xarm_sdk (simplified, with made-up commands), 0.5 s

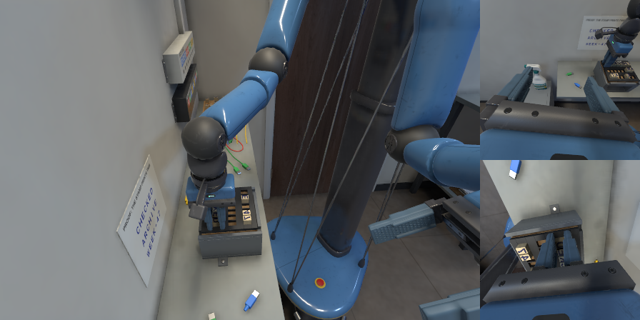R 532 157 112, 0 0 -100, 93 -36 0, 17. L 402 455 292, 84 -33 -42, -43 -89 -16, 94. Base. Camera 620 515 552, -32 -74 -59, -91 42 -3
right.set_servo_cartesian([531.9, 157.2, 111.9, -179.9, -0.1, 68.7])
right.set_gripper_position(156)
left.set_servo_cartesian([401.9, 455.2, 292.3, -159.4, -63.2, -44.1])
left.set_gripper_position(850)
base.move(0.0, 0.0, 0.0)

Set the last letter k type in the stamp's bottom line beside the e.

right.set_servo_cartesian([532.0, 156.4, 122.0, -179.9, -0.2, 68.7])
right.set_gripper_position(292)
left.set_servo_cartesian([401.9, 454.9, 292.4, -159.4, -63.2, -44.1])
base.move(0.0, -0.1, 0.0)
